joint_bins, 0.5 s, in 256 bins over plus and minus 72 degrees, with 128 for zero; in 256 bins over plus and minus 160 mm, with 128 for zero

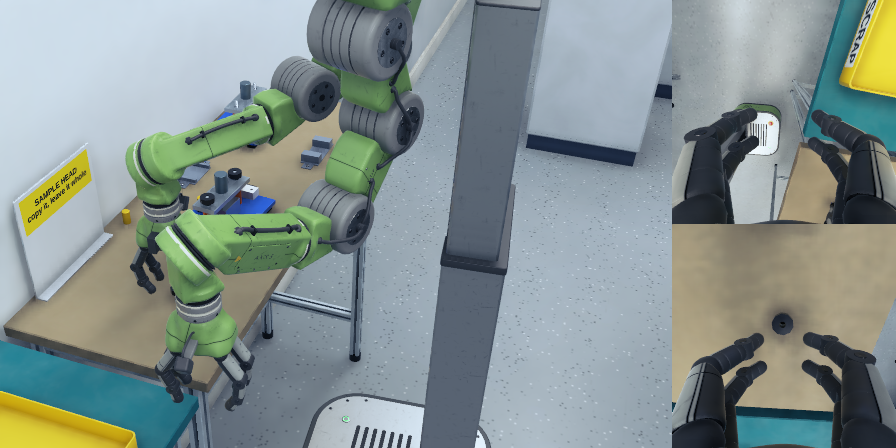R joints -53 22 42 26 35 -109 -92, 400 232 929, 0 0 -100, -100 -1 0, 43, tips 19 -30 147, 18 29 147, -18 29 147, -18 -29 147. L joints 65 -23 52 88 110 159 -131, 223 506 985, 0 0 -100, 100 6 0, 60, tips 18 38 147, 18 -38 147, -18 -38 147, -18 38 147. Torso joints 831. Base. Camera -123 1251 1836, 18 -80 -57, -97 -23 2

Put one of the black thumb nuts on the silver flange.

129 126 125 129 126 133 125 87 128 128 128 128 128 128 128 128 128 128 128 128 128 128 128 128 128 128 128 122 128 128 128 128 128 128 128 128 128 128 128 128 128 128 128 128
